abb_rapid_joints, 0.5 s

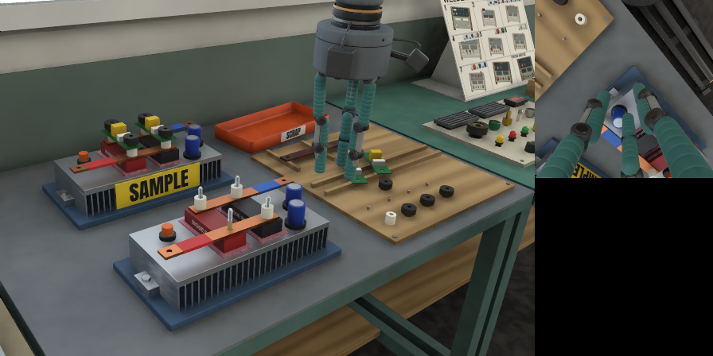R joints 29 49 22 123 -9 40 -89, 261 -371 145, 1 0 -100, 0 100 0, 35. Torso joints 803. Camera 829 139 494, -58 -68 -45, -78 63 6
MoveAbsJ [29.2,49.1,22.3,123.3,-9.3,40.1,-89.4], vmax, fine, tool0;
g_MoveTo 35.5;
Set_torso [802.6];

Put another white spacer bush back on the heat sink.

MoveAbsJ [34.3,63.7,29.0,133.2,-5.3,21.2,-103.3], vmax, fine, tool0;
